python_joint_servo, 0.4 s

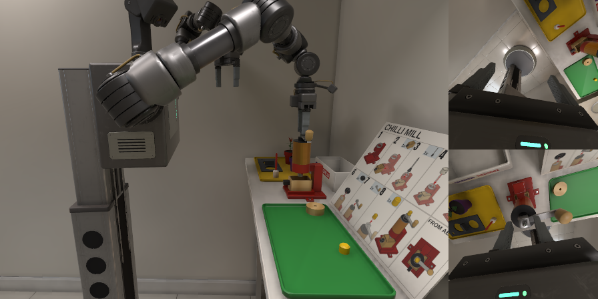R joints 124 -7 -119 72 -68 42 -6, 562 1 230, 0 0 -100, -10 -99 0, 43. L joints 163 36 -114 129 -71 58 -148, 325 239 386, 0 0 -100, 52 -85 0, 110. Torso joints 740. Camera 240 -866 364, 6 97 -22, 100 -7 -1
right.servo_j([2.157, -0.130, -2.084, 1.248, -1.189, 0.732, -0.098])
right.gripper.move(0.043)
left.servo_j([2.837, 0.626, -1.987, 2.243, -1.232, 1.012, -2.590])
left.gripper.move(0.110)
torso.move(0.740)

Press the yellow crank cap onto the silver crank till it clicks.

right.servo_j([2.231, -0.126, -2.144, 1.164, -1.236, 0.851, -0.191])
left.servo_j([2.837, 0.624, -1.986, 2.242, -1.231, 1.012, -2.588])
